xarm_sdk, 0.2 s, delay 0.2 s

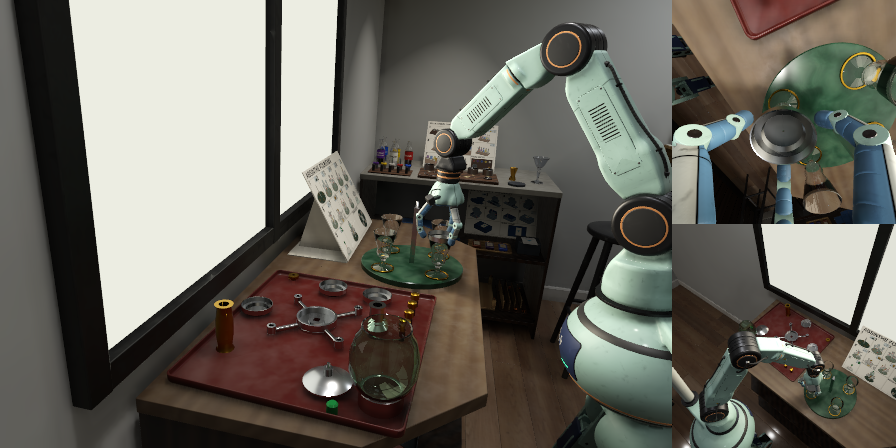R 399 -239 140, 0 0 -100, 61 -80 0, 78, tips 0 -47 147, 40 23 146, -41 23 146. Base. Camera 352 1048 562, 25 -92 -31, -96 -27 4
arm.set_servo_cartesian([398.9, -239.2, 139.5, 179.9, -0.2, 37.3])
arm.set_gripper_position(466)
arm.move_thumb(0.0, -47.1, 146.5)
arm.move_index(40.3, 23.4, 146.3)
arm.move_middle(-40.9, 23.3, 146.5)
base.move(0.0, 0.0, 0.0)

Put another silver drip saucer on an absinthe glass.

arm.set_servo_cartesian([427.0, -200.1, 178.5, 180.3, -0.1, 33.1])
arm.set_gripper_position(469)
arm.move_thumb(0.0, -47.0, 146.5)
arm.move_index(40.6, 23.7, 146.3)
arm.move_middle(-41.2, 23.6, 146.5)
base.move(0.1, 0.2, 0.0)
